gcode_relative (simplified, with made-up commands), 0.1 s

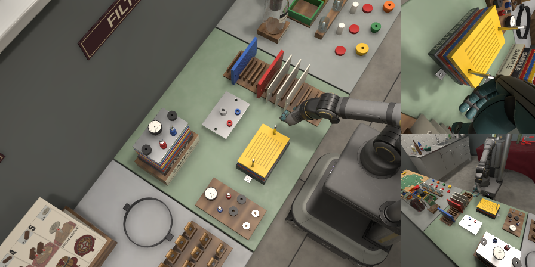R 391 59 916, 38 -55 -74, 43 82 -39, 16, tips 13 25 104, 18 53 105, 3 54 105. Base. Camera 220 682 2215, 28 -28 -92, -83 -56 -8

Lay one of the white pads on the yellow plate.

G91 G1 X8.5 Y-8.6 Z2.2 A5.4 B0.2 C-5.8 S16.4
